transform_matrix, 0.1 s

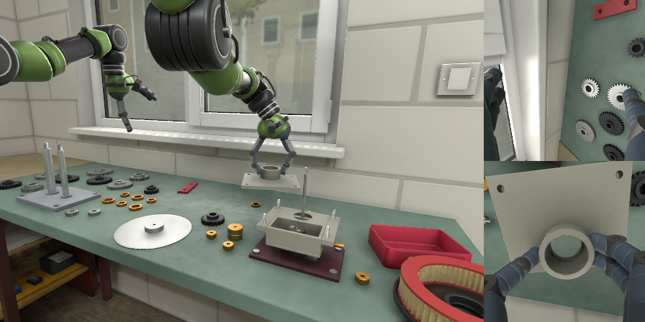R 562 -217 142, -9 -1 -100, -33 94 2, 48, tips 0 -32 145, 12 34 146, -12 34 146. L 563 261 288, 69 1 -72, -72 1 -69, 126, tips 0 75 145, 12 -74 147, -12 -74 147. Base. Camera -121 -441 315, 89 41 -21, 42 -91 2
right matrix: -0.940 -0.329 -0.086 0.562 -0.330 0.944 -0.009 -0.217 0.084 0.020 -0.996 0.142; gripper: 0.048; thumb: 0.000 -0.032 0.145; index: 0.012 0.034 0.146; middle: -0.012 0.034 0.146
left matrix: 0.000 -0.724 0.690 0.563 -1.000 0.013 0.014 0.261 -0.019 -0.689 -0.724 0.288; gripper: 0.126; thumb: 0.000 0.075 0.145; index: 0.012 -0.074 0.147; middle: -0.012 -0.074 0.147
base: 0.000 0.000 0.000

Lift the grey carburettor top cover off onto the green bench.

right matrix: -0.941 -0.329 -0.081 0.562 -0.329 0.944 -0.006 -0.217 0.078 0.021 -0.997 0.073; gripper: 0.034; thumb: 0.000 0.001 0.132; index: 0.012 0.007 0.138; middle: -0.012 0.006 0.138
left matrix: 0.000 -0.724 0.690 0.563 -1.000 0.013 0.014 0.261 -0.019 -0.690 -0.724 0.288
